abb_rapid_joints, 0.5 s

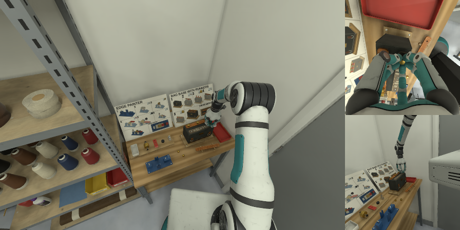R joints 1 49 86 0 45 -166, 665 -6 168, -1 0 -100, -97 25 1, 12, tips 0 -15 146, 13 -4 146, 8 11 145, -9 11 146, -14 -4 146. Torso joints 829. Base. Camera 21 196 953, 66 8 -75, 12 -99 0
MoveAbsJ [0.7,48.8,86.2,0.1,45.2,-166.4], vmax, fine, tool0;
g_MoveTo 12.1;
Set_thumb [0.0,-14.5,145.6];
Set_index [13.2,-4.1,146.1];
Set_middle [7.9,11.0,144.9];
Set_ring [-8.5,11.3,145.9];
Set_little [-14.1,-4.2,145.5];
Set_torso [828.6];
Set_base [0.0,0.0,0.0];

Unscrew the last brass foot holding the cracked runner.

MoveAbsJ [0.7,48.7,86.5,0.1,44.6,-142.9], vmax, fine, tool0;
g_MoveTo 15.7;
Set_thumb [0.0,-16.4,145.7];
Set_index [15.2,-4.4,146.3];
Set_middle [8.4,12.1,145.0];
Set_ring [-10.0,12.6,146.1];
Set_little [-16.1,-4.6,145.7];
